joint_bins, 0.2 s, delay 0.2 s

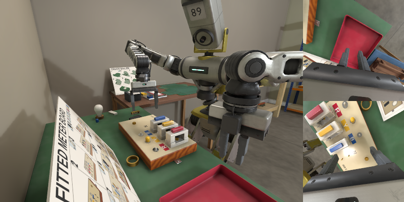R joints 119 34 -113 117 -72 63 4, 380 -67 952, 6 19 -98, 95 -31 -1, 98. L joints 122 74 -118 113 -81 90 -133, 381 348 951, 0 0 -100, -18 98 0, 27. Torso joints 359. Base. Camera 701 501 1183, -51 -81 -29, -84 54 -2

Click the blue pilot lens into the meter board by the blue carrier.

128 127 128 127 128 128 128 226 128 129 128 128 128 128 127 62 128 145 127 111
